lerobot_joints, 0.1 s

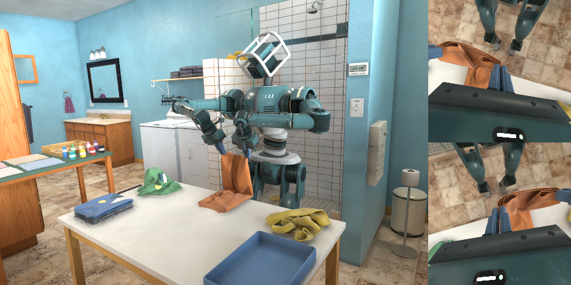R joints 95 32 -100 102 122 -83 67, 353 -73 1049, -46 17 -87, 7 98 16, 5. L joints 81 33 -84 102 113 -93 73, 352 71 1047, -46 -18 -87, -9 98 -16, 3. Torso joints 478. Base. Camera 1447 776 1382, -76 -62 -20, -63 78 -5
{"right_j1.pos": 94.8, "right_j2.pos": 32.3, "right_j3.pos": -100.2, "right_j4.pos": 101.5, "right_j5.pos": 122.3, "right_j6.pos": -83.1, "right_j7.pos": 66.6, "right_grip.pos": 4, "left_j1.pos": 81.2, "left_j2.pos": 32.7, "left_j3.pos": -83.6, "left_j4.pos": 101.7, "left_j5.pos": 112.7, "left_j6.pos": -92.7, "left_j7.pos": 72.7, "left_grip.pos": 3, "t1.pos": 478.4, "forward.pos": 0.0, "left.pos": 0.0, "turn_left.pos": 0.0}

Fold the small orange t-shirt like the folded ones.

{"right_j1.pos": 93.6, "right_j2.pos": 30.2, "right_j3.pos": -100.0, "right_j4.pos": 95.3, "right_j5.pos": 121.7, "right_j6.pos": -84.8, "right_j7.pos": 63.0, "right_grip.pos": 6, "left_j1.pos": 80.8, "left_j2.pos": 30.5, "left_j3.pos": -83.8, "left_j4.pos": 95.1, "left_j5.pos": 111.7, "left_j6.pos": -94.0, "left_j7.pos": 68.6, "left_grip.pos": 0, "t1.pos": 478.3, "forward.pos": 0.0, "left.pos": 0.0, "turn_left.pos": 0.0}
